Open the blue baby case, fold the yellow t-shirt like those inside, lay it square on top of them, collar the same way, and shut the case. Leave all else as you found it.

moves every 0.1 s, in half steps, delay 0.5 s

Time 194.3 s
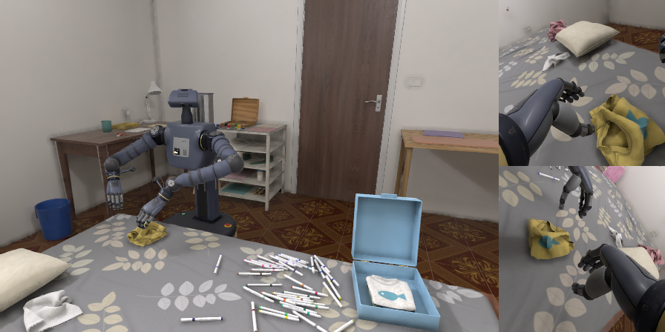C516 R331665627499600500543500410034t515522624i521571625m504571625r487572622l473574609e287632718 L377670591471594517559504581064t515493625i521414626m504414625r487413622l473412609e483604615

L499508502492530503500
L499508502492530501500t500503500i499500500m500502500r500502500l500502500
L497510500490532499500i500501500r500502500
L497510500490532502500t500498500i500502500m500503500r500503500l500503500
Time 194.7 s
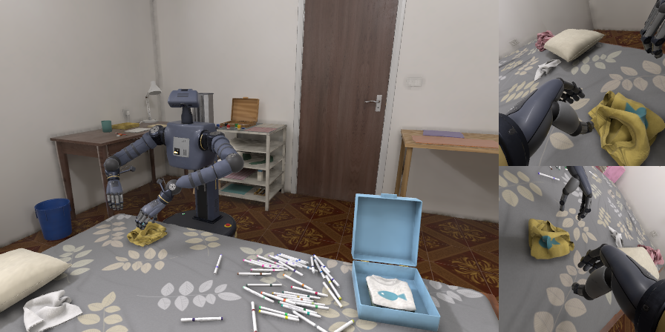C516 R331665627499600500543500410034t515522624i521571625m504571625r487572622l473574609e287632718 L377672591474595517575509566044t516480624i521422625m504419625r487416622l473414609e482602614

L496510502490530502500t500492500i500504500m500501500
L497508503492530501500t500497500i500503500m500502500r500503500
L497508503492532501500t501491499i500506500m500503500l500501500
L499510502490532502500t500501500i500501500r500502500l500502500
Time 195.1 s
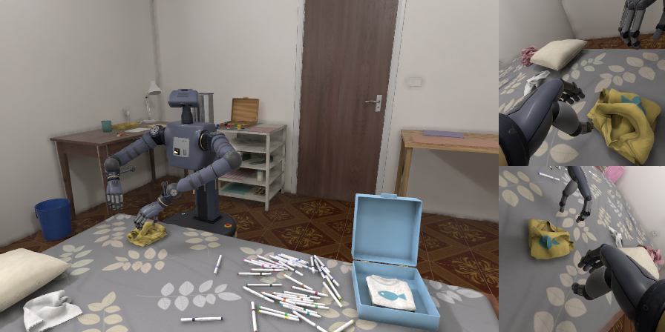C516 R331665627499600500543500410034t515522624i521571625m504571625r487572622l473574609e287632718 L376674592476596516587513547053t515487625i521419626m504419625r487418622l473417609e479599613

L497510503490530502500
L497508503490530502500t500502500i500500499m500499500r500502500l500503500e484520500
L496508502490532502500i500501500m500501500
L497510500492530501500t500498500i500502500m500503500r500503500l500503500
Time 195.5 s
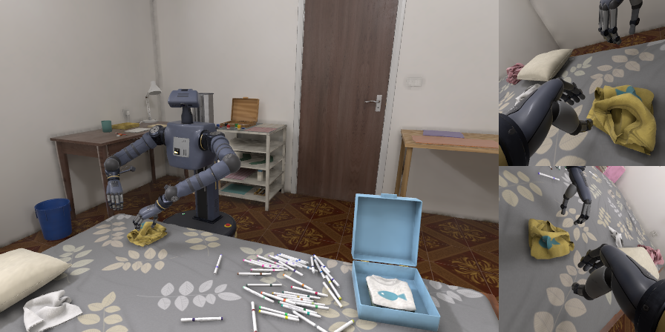C516 R331665627499600500543500410034t515522624i521571625m504571625r487572622l473574609e287632718 L375676592479597515595516528045t515482625i521423626m504421625r487421622l473419609e479605613

L497510503492530501500t500492499i500503500m500502500
L497508503492530501500t500498500m500502500r500503500l500502500
L496508502492530501500t500494499i500504500m500502500
L496510502492530501500t501487497i500508499m500505499r500502500l500502500
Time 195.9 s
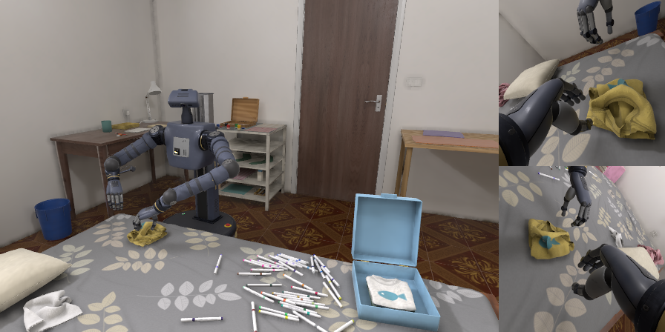C516 R331665627499600500543500410034t515522624i521571625m504571625r487572622l473574609e287632718 L375678592481597513598519501043t515482624i521425625m504423625r488423622l473422609e476612614

L499510502492528501500t500499500i500501500m500501500
L499506502493524502500t500494499i500503499m500502499r500501500
L499506502494518500500t499508502i500496501m500500501
L500504500497512500500
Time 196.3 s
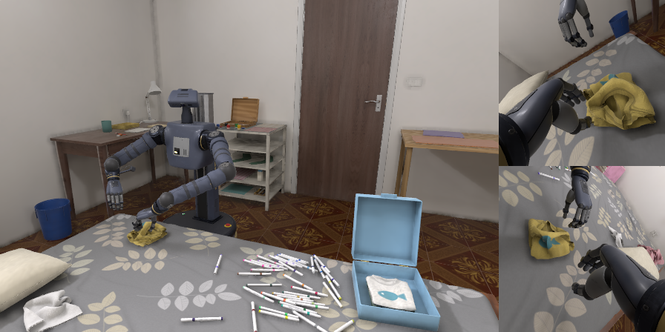C516 R331665627499600500543500410034t515522624i521571625m504571625r487572622l473574609e287632718 L374680593483598511596519478035t515477624i521428625m504426625r488427622l473424609e471616614

L500502500497506500500i500497501
hold
hold
hold
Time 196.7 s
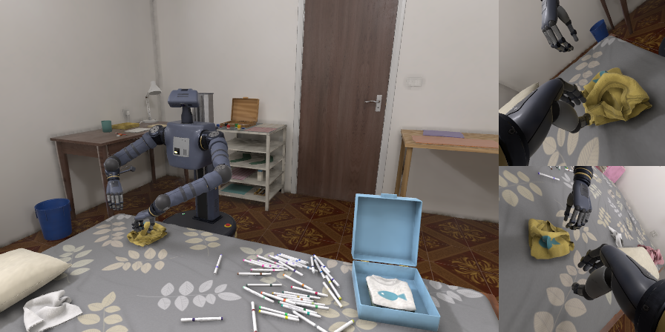C516 R331665627499600500543500410034t515522624i521571625m504571625r487572622l473574609e287632718 L374682593484598508589518458025t515470623i521432625m504429624r488428622l472426609e467618613

L500502500
L499504502e497496497
L499508502
L497512500
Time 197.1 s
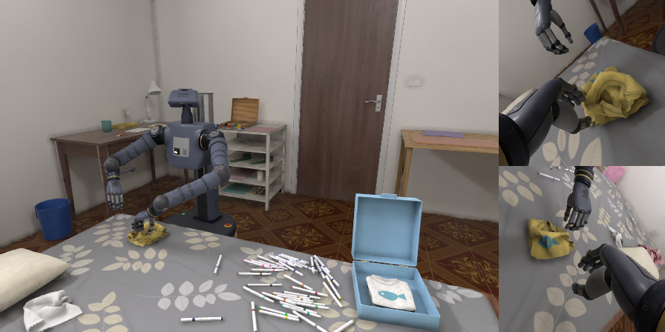C516 R331665627499600500543500410034t515522624i521571625m504571625r487572622l473574609e287632718 L374683593484598507587517454033t515477624i521429626m504429625r488428622l472426609e466618613

L499516502
L497516503501500498500
L497516503
L497518503
L499518502
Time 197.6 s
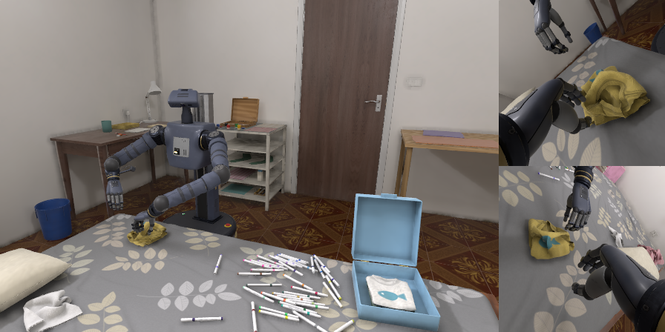C516 R331665627499600500543500410034t515522624i521571625m504571625r487572622l473574609e287632718 L373684593484599507587517455033t515477624i521429626m504429625r488428622l472426609e465618613

L499516502
L497514503
L499514502
L500510500
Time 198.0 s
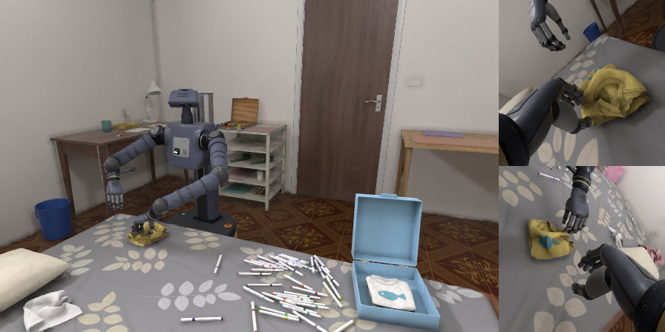C516 R331665627499600500543500410034t515522624i521571625m504571625r487572622l473574609e287632718 L373687593485599508588517455033t515477624i521429626m504429625r488428622l472426609e464619614

L498506499
hold
L499502502
Lt500499500i500502500r500504500l500504500
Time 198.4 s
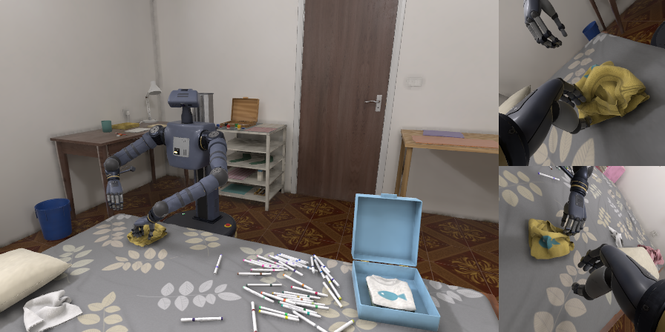C516 R331665627499600500543500410034t515522624i521571625m504571625r487572622l473574609e287632718 L372691594485599508587517455033t515477624i521429626m504429625r488428622l472426609e463622614

Lt501494499i500504499m500502499r500507500l500507500
Lt500496500i500504500m500504500r500503500l500502500
L499500502t501492498i500505499m500503499r500504500l500504500
Lt502480494i500511497m500506498r500503500l500503500
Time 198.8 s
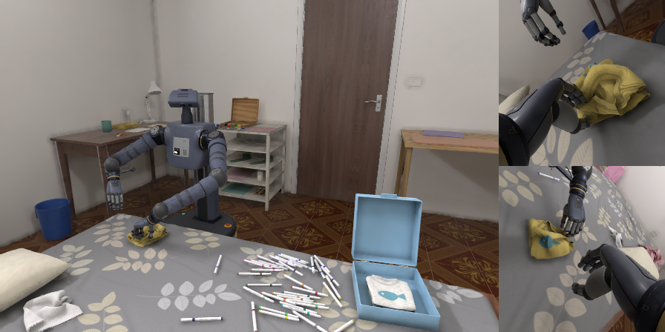C516 R331665627499600500543500410034t515522624i521571625m504571625r487572622l473574609e287632718 L372692594485599508588517455033t515477624i521429626m504429625r488428622l472426609e462623615

L499500502t500496499i500503499m500501499l500504500
Lt501489497i500506499m500504500r500503500l500503500
Lt502480491i499512496m500507498r500503500l500503500
L499500502t504471485i499517494m500510497
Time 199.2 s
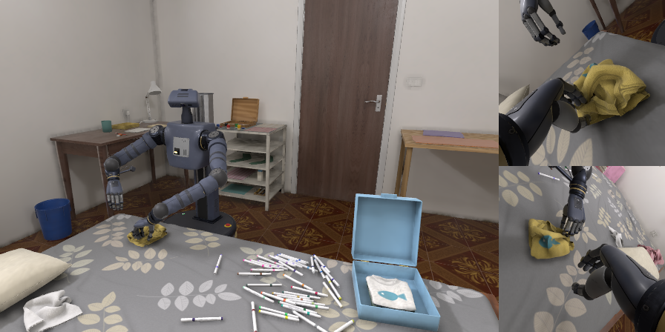C516 R331665627499600500543500410034t515522624i521571625m504571625r487572622l473574609e287632718 L372693594485599508588517455024t515472624i521433625m504432625r488433622l472431610e462623615

Li499515494m500509497r500503500l500503500
Lt503482491i500514495m500505499r500503500l500504500
Lt502486494r500504500
L497500500t502489496i500514496m500503500l500503500
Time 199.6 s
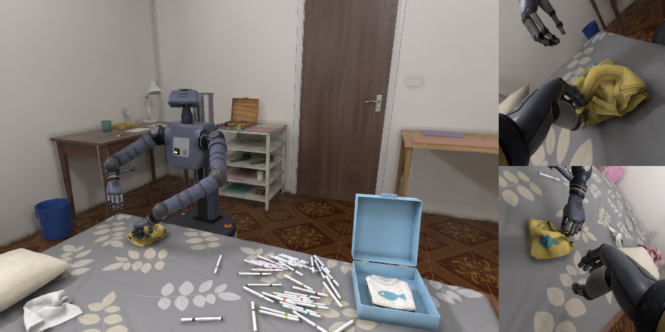C516 R331665627499600500543500410034t515522624i521571625m504571625r487572622l473574609e287632718 L372693594485599508588517455001t517456619i521442623m504437624r488438622l472436610e462623615

Lt501486493i499516494m500505499r500503500l500503500
Li499517494r500503500
L499500502t502482491i499519493m501506498l501503500
Lt503478488i499521491m501507497
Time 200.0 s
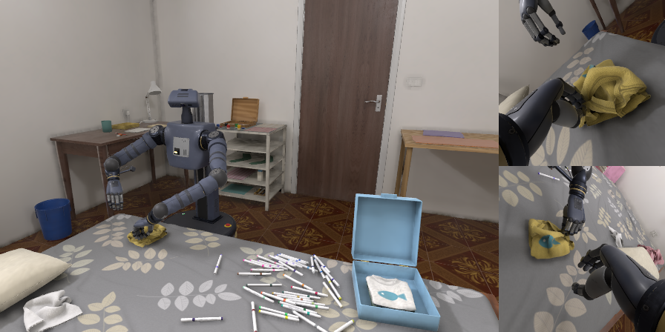C516 R331665627499600500543500410034t515522624i521571625m504571625r487572622l473574609e287632718 L372693594485599508588517455000t517451618i521441624m504443623r488442622l472440610e462623615

Lr500501500
Lt504476486i502523490m500508497r500502500l500501500
Lt505473483i504525489m501509496
L499500502l500501500
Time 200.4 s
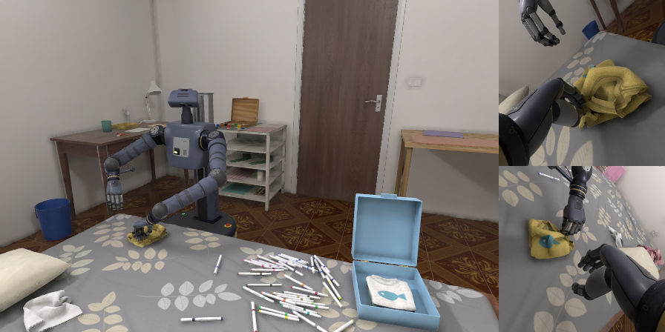C516 R331665627499600500543500410034t515522624i521571625m504571625r487572622l473574609e287632718 L371693594485599508588517455000t517452619i520441625m504444623r488445622l472443610e462623615

L497500500t504472482i503526488m501509496r500501500l500501500
Lt503473482i500527488l500501500
Lt503473482m500507497r500501500l500501500
L500500500l500501500
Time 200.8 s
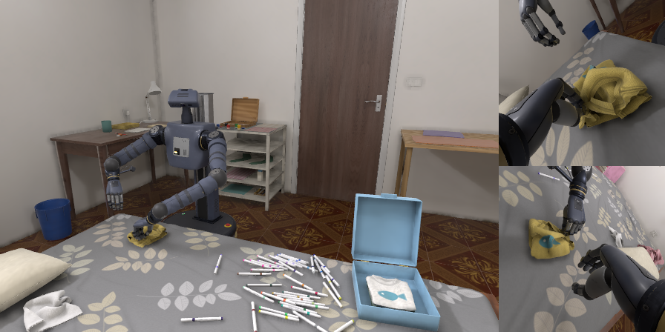C516 R331665627499600500543500410034t515522624i521571625m504571625r487572622l473574609e287632718 L371693595485599508588517455000t516451619i517441625m504445623r488447622l473445610e462623615

Lt502472482i498527488r500501500l500502500
Lm500504498r500501500
Li498528487m500504498
Lt503471481m500505498r500502500
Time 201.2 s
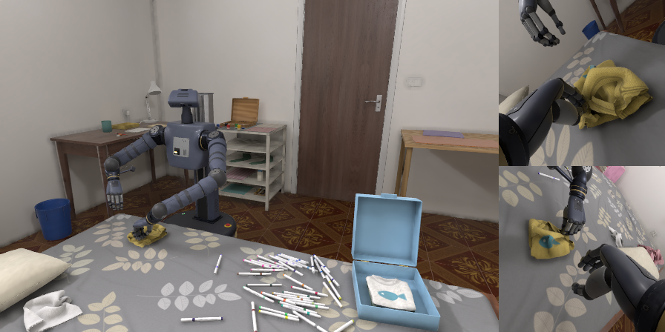C516 R331665627499600500543500410034t515522624i521571625m504571625r487572622l473574609e287632718 L371693595485599508588517455000t519450619i522441626m505450622r488448622l472446610e461623615

Li499529487l500501500
hold
hold
Lt503470480i498530486
L500498500502500501500
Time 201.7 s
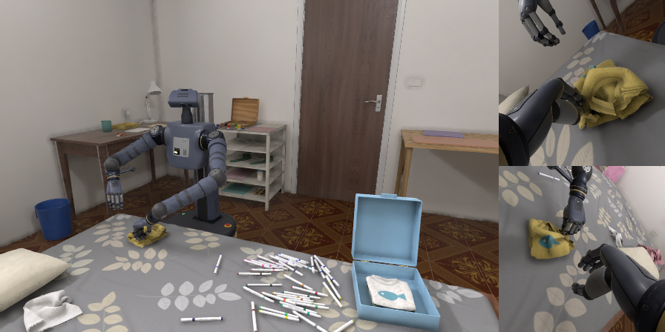C516 R331665627499600500543500410034t515522624i521571625m504571625r487572622l473574609e287632718 L371693595485599508588517455000t518449620i520440626m504452621r488450622l472448610e461623615

L501494498503500503500
L504490498502500504500r500501500l500501500
L507486495503498505500
L507484495505500507500
L508484491503500508500
L509486489505500510500
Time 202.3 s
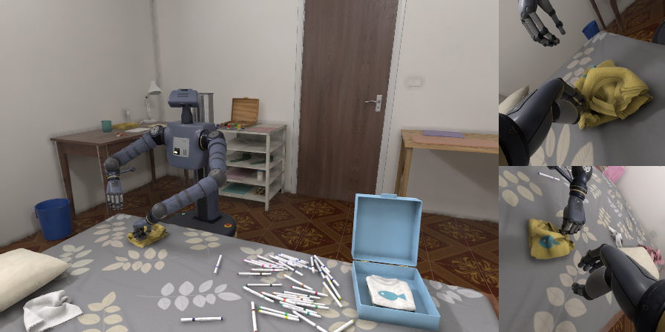C516 R331665627499600500543500410034t515522624i521571625m504571625r487572622l473574609e287632718 L371693595485598508587517455000t519449620i522440627m504456620r488451622l472449610e461623615

L512492489505500510500e507502501
L511496488506500511500
L511498488506500511500
L512500489506500511500
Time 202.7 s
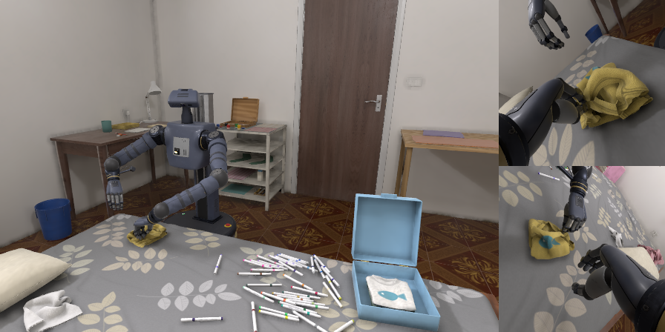C516 R331665627499600500543500410034t515522624i521571625m504571625r487572622l473574609e287632718 L372690594480597511587523455000t519449620i522440627m504456619r488452622l472450610e464623615

L515500486505498512500
L515500483505500512500
L513502485506500511500
L512502486506500511500
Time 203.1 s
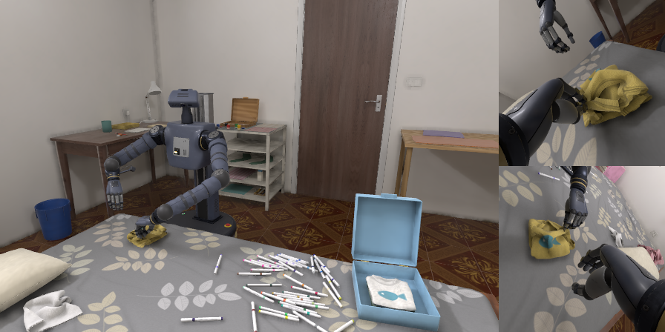C516 R331665627499600500543500410034t515522624i521571625m504571625r487572622l473574609e287632718 L374688592474595514585530456000t519449620i522440627m504456619r488452622l472450610e465624615

L515504486506500511500
L513502485506500511500
L512506486506500511500
L511508488506500511500
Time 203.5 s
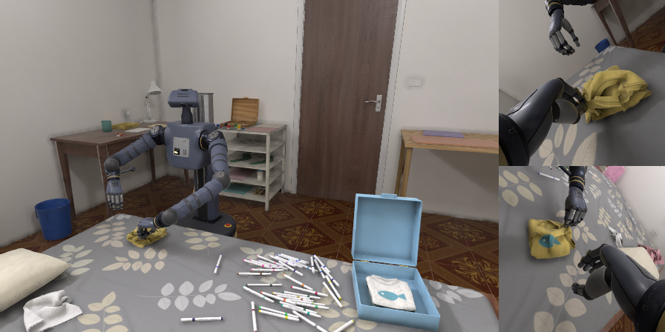C516 R331665627499600500543500410034t515522624i521571625m504571625r487572622l473574609e287632718 L377688588464592518581540458000t519449620i522440627m504456619r488452622l472450610e465628617

L511510491505500510500
L509508492503500508500
L507506495503500505500e485516508
L503504497
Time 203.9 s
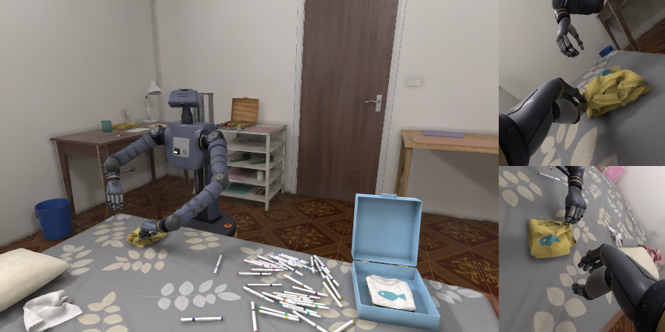C516 R331665627499600500543500410034t515522624i521571625m504571625r487572622l473574609e287632718 L379688585457587523578549460000t518449620i522440627m504456619r488452622l472450610e462631618

hold
hold
hold
Ri500501500
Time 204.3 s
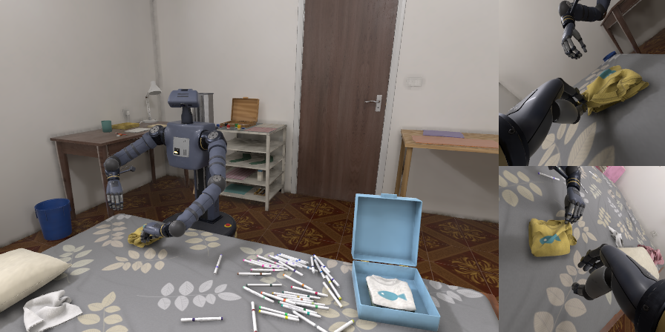C516 R331665627499600500543500410034t515522624i521571625m504571625r487572622l473574609e287632718 L381690584451583526574555462000t518449620i522440627m504456619r488452622l472450610e459634620

Rt515506500i501511501m500505502r500501500
Rt541526492i503535497m500523504r499512502l498504500
Rt551546477i504554485m500556495r498533500l494518497
Rt535560461i505555474m500569479r496559485l490534489
Rt500560455i503531481m500553474r496556476l491537482
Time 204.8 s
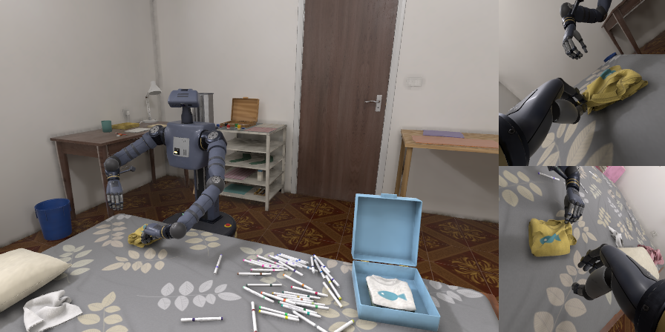C516 R331665627499600500543500410034t515522624i521572625m504571625r487572622l473574609e287632718 L381690583451583526574556462000t518449620i522440627m504456619r488452622l472450610e458634620

Rt488538470i501513489r498531482l494529480
Rt491515488i501506494m500504497r499513488l498510492
Rt497503499i500496502m500495505r500504496l499503497
Rt501499501i498473512m501477514r501493505l501496503
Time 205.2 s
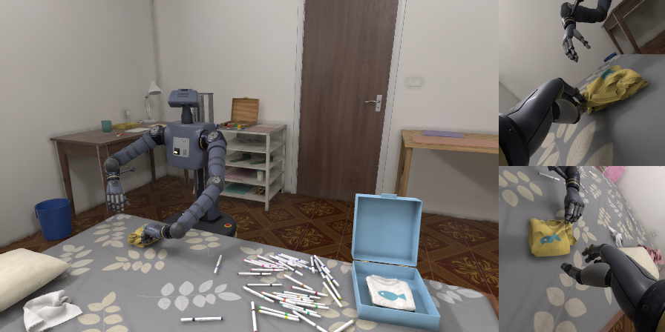C516 R331665627499600500543500410046t570565604i525626613m504626622r485608621l467593606e287632718 L381690583451583526574556462000t518449620i522440627m504456619r488452622l472450610e458634620

Rt501497503i497451509m501455512r502468515l503483508
Rt503496503i498455500m501446501r503450509l505464508
Rt503496503i499470492m500460492r503451498l505460499
Rt502497503r502471493l504472494
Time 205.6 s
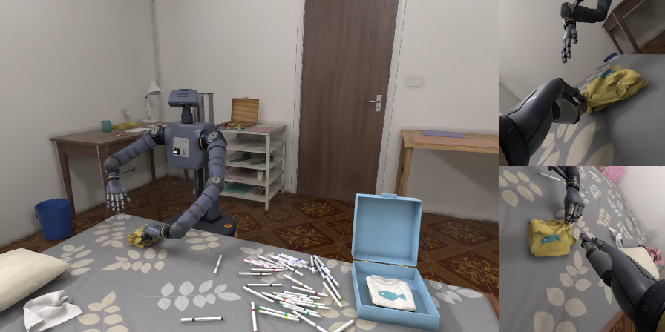C516 R331665627499600500543500410027t561601575i527639601m504648607r483642600l461618590e287632718 L381690583451583526574556462000t518449620i522440627m504456619r488452622l472450610e458634620

Rt502498501l502488495
Rr500496498l501495497
R501500498l500497498
R502500491500502500500 L500498500
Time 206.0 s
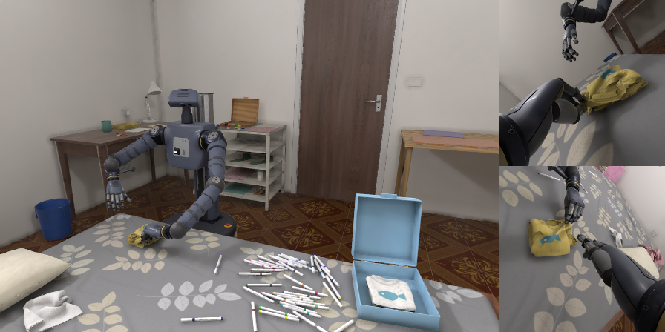C516 R331665627499600500543500410000t562598578i524589609m505595617r485599613l465590599e287632718 L381690583451583526574556462000t518449620i522440627m504456619r488452622l472450610e458634620

R505500483500506500500
R507500471500508500500 L500496500
R509502463500512500500 L500496503
R510504455501514498500e519498461 L500496503
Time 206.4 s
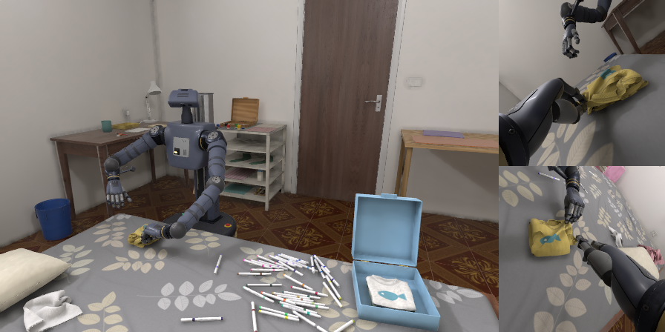C516 R331665627499600500543500410000t565596579i523581605m505585611r487579606l468569592e287632718 L381690583451583526574556462000t518449620i522440627m504456619r488452622l472450610e458634620

R514506451500516500500 L502496501
R514508451500516500500 L499494502500500503500
R514510454500516500500
R516510455502516501500 L500496503
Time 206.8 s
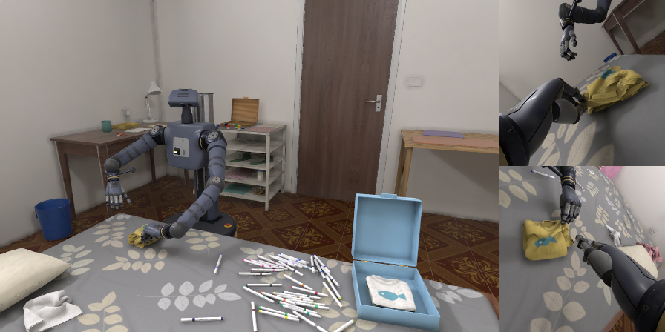C516 R332665622499600500539500408000t565596579i523581605m505585611r487579606l468569591e288633715 L381690584451583526574556462000t518449620i522440627m504456619r488452622l472450610e458634620

R516512458502518501500 L500494503
R516516461500518500500 L500494503
R516516464500516500500
R518516468500516500500 L500496503
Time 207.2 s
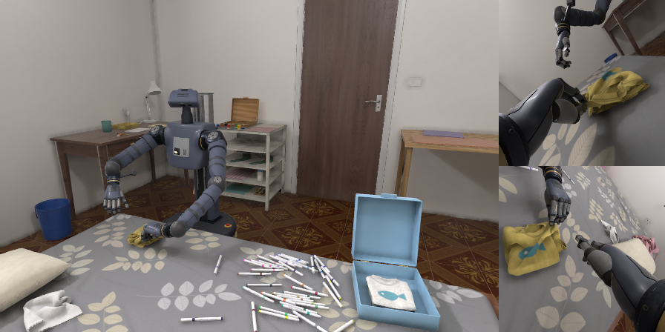C516 R334667612500600501528501404000t565596579i523581605m505585611r487579606l468569591e293633706 L381689584450582526573557462000t518449620i522440627m504456619r488452622l472450610e460634620

R521518470499516502500 L500494503
R522520474499516502500 L500494503
R523520477502516501500 L499494502
R523520480502516501500 L499494502
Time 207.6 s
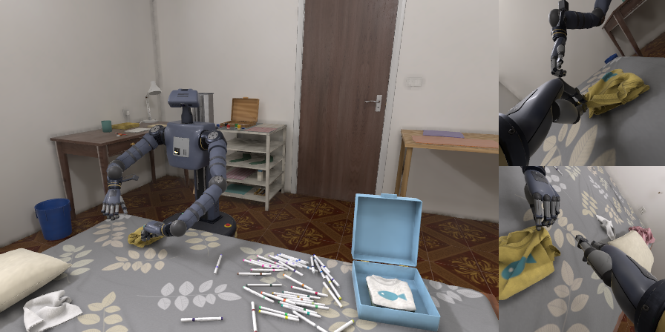C516 R338670603500600503515502401000t565596579i523581605m505585611r487579606l468569591e300634698 L381688584450582526573557462000t518449620i522440627m504456619r488452622l472450610e461634620

R526522483500514500500 L499494502
R527528484500512500500 L500496503
R530532484500510500500 L500496503
R529536485500510500500 L500494503
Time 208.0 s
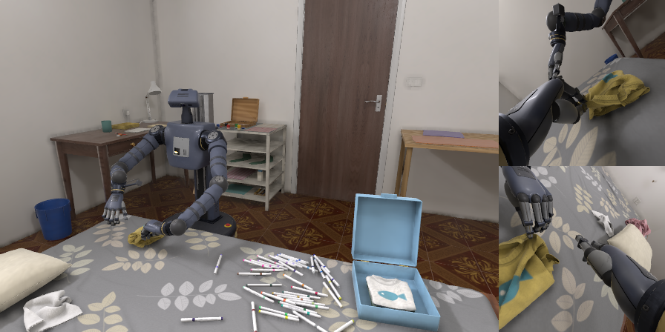C516 R343674596500600503501503400000t565596579i523581605m505585611r487579606l468569591e308635691 L381687585450582526573557462000t518449620i522440627m504456619r488452622l472450610e462634620

R525540487501510498500 L500494503
R516540490503510500500 L500494503
R510540495502508501500 L499496502
R504538498499506502500 L499496502
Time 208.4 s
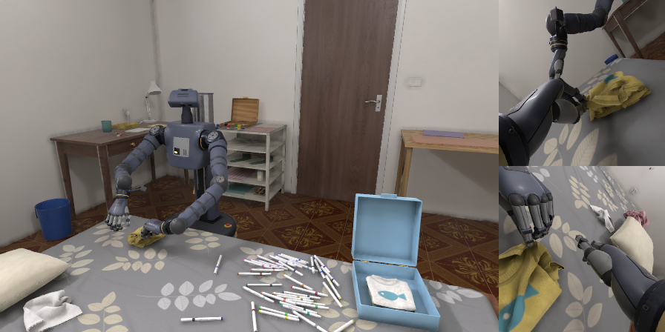C516 R349680592501600504492504400000t565596579i523581605m505585611r487579606l468569591e316637687 L381686585450582526573557462000t518449620i522440627m504456619r488452622l472450610e463633620

R501534498e506506502 L499494502
R500526500
R500518500
L499498502
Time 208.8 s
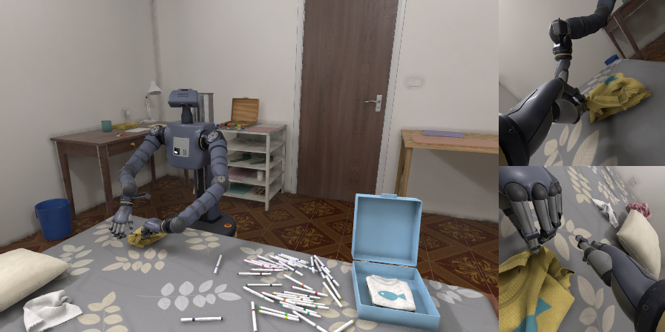C516 R352688590501600506485506401000t565596579i523581605m505585611r487579606l468569591e321639685 L381685586450582526573557462000t518449620i522440627m504456619r488452622l472450610e464633620

hold
hold
hold
hold
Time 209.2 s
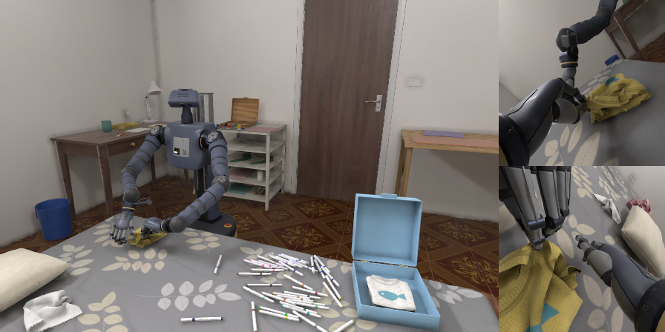C516 R353694590501600505484505401000t565596579i523581605m505585611r487579606l468569591e323641685 L381684586450582526573557462000t518449620i522440627m504456619r488452622l472450610e465633620

hold
R500500503
R502500504
R502502507 L500500500
R503502508
R504500511
R504500511
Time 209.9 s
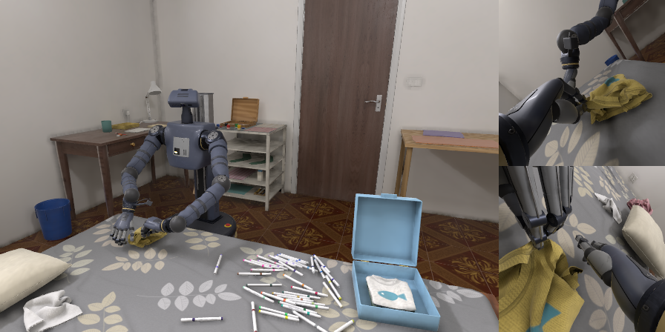C516 R353695590501600505484505401000t565596579i523581605m505585611r487579606l468569591e323641686 L381684586450582526573557462000t518449620i522440627m504456619r488452622l472450610e465633620

R504500511501500498500
R505500510
R505500510
R504502511
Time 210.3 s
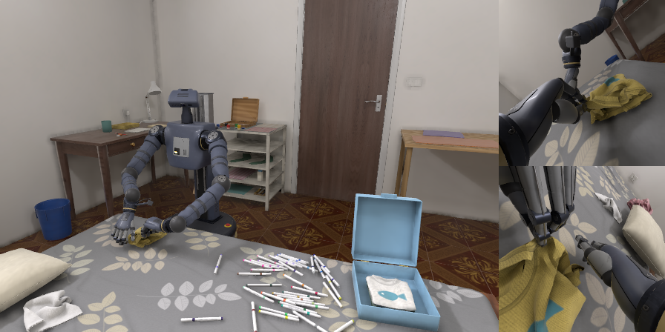C516 R353696591501600505484505401000t565596579i523581605m505585611r487579606l468569591e323642686 L381684586450582526573557462000t518449620i522440627m504456619r488452622l472450610e465633620

R504502511
R504500511
R504500511
R505500510
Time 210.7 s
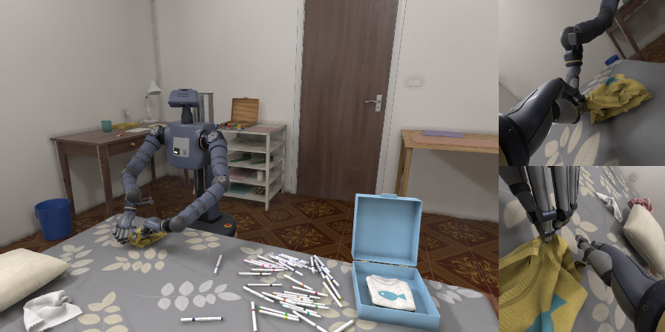C516 R354696594501600505484505401000t565596579i523581605m505585611r487579606l468569591e322643688 L381684586450582526573557462000t518449620i522440627m504456619r488452622l472450610e465633620

R506500511
R506500511
R506500511
R504500511
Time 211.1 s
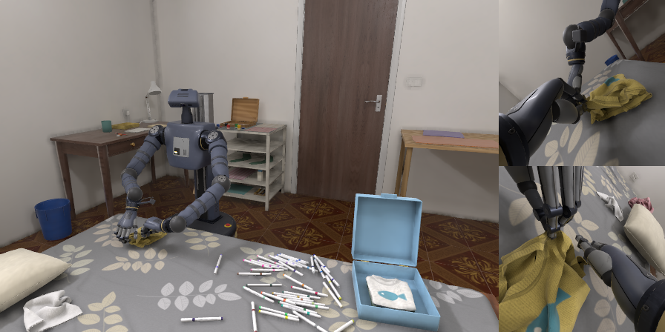C516 R355696596501600505484505401000t565596579i523581605m505585611r487579606l468569591e321644690 L381684586450582526573557462000t518449620i522440627m504456619r488452622l472450610e465633620

R505500510
R505500510
R505498510
R504498511
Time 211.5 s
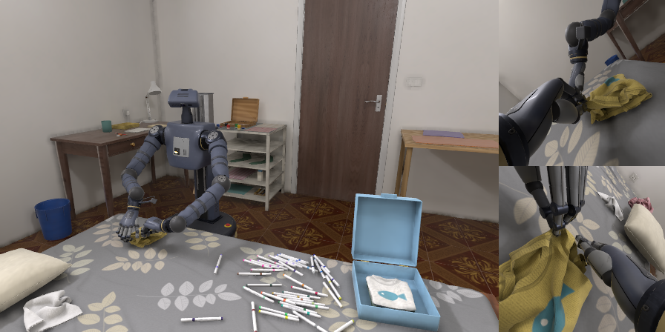C516 R356696598501600505484505401000t565596579i523581605m505585611r487579606l468569591e320645691 L381684586450582526573557462000t518449620i522440627m504456619r488452622l472450610e465633620

R504500511
R506500511
R508500509
R506500511
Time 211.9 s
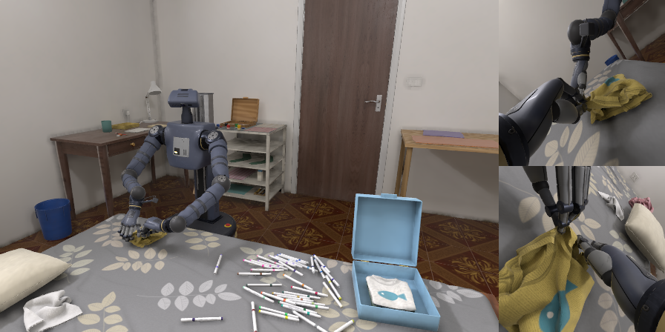C516 R358696601501600505484505401000t565596579i523581605m505585611r487579606l468569591e320646692 L381684586450582526573557462000t518449620i522440627m504456619r488452622l472450610e465633620

R505500510
R505500510
R505500510
R505500510
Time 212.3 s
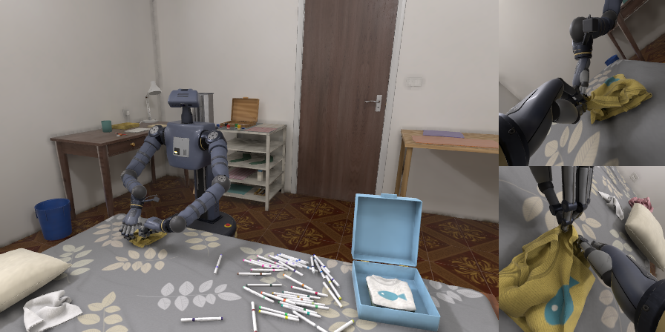C516 R359696603501600505484505401000t565596579i523581605m505585611r487579606l468569591e319647693 L381684586450582526573557462000t518449620i522440627m504456619r488452622l472450610e465633620

R505498510
R505500510
R505500510
R505500507
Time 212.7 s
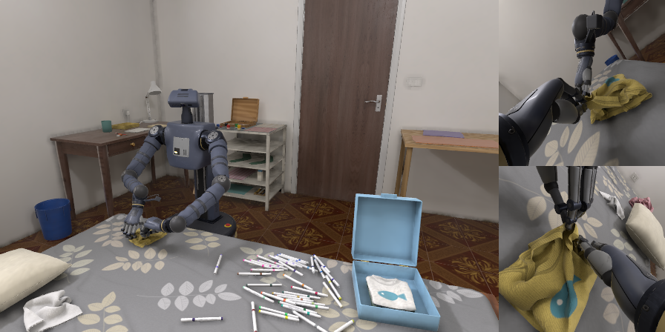C516 R360696605502600505484505401000t565596579i523581605m505585611r487579606l468569591e319648695 L381684586450582526573557462000t518449620i522440627m504456619r488452622l472450610e465633620

hold
hold
hold
R498500499
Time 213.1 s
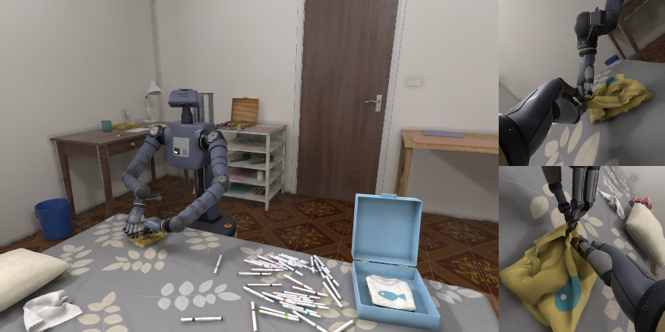C516 R361696607501600505484505401000t565596579i523581605m505585611r487579606l468569591e319649696 L381684586450582526573557462000t518449620i522440627m504456619r488452622l472450610e465633620

R497500495
R495500490
R493498486
R492498485
R490500484
R489498482
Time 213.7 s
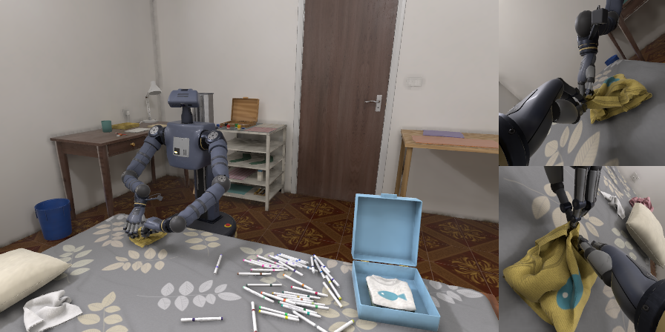C516 R361696607501600505484505401000t565596579i523581605m505585611r487579606l468569591e319649696 L381684586450582526573557462000t518449620i522440627m504456619r488452622l472450610e465633620

R489498482e498486487
R490498484
R490500484
R490498484
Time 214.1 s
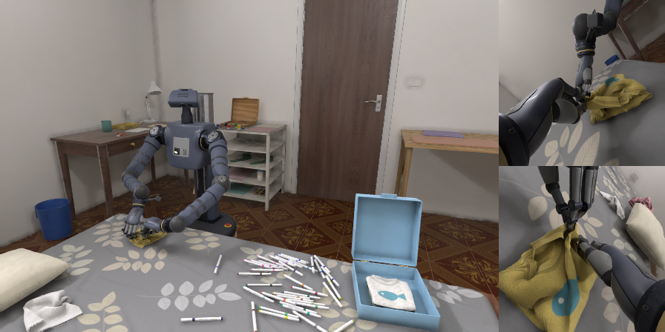C516 R360696605501600505484506401000t565596579i523581605m505585611r487579606l468569591e319648695 L381684586450582526573557462000t518449620i522440627m504456619r488452622l472450610e465633620

R492498485
R491498486
R491498486
R489496485500498503500
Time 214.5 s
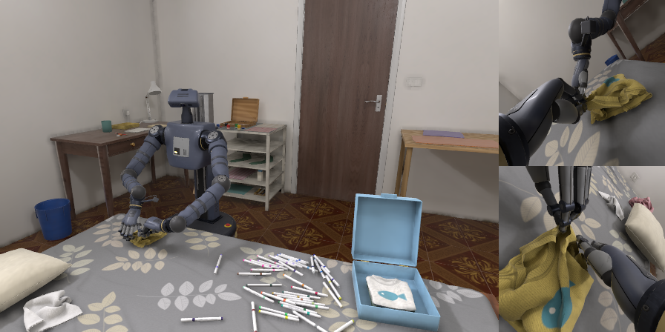C516 R357696601501600505484506401000t565596579i523581605m505585611r487579606l468569591e320645692 L381684586450582526573557462000t518449620i522440627m504456619r488452622l472450610e465633620

R491492486
R491488486500500500500
R489488488
R491488489
